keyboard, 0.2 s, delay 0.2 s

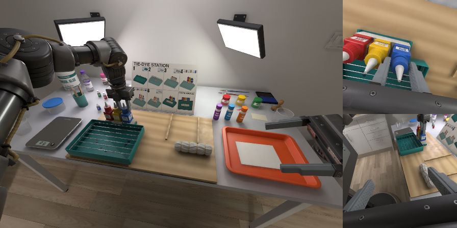R 251 259 194, -88 42 23, 24 -3 97, 110. L -237 424 537, -1 100 1, 99 1 -17, 38. Camera 560, 0 65 76, 100 0 0

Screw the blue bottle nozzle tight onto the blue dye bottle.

L> q24
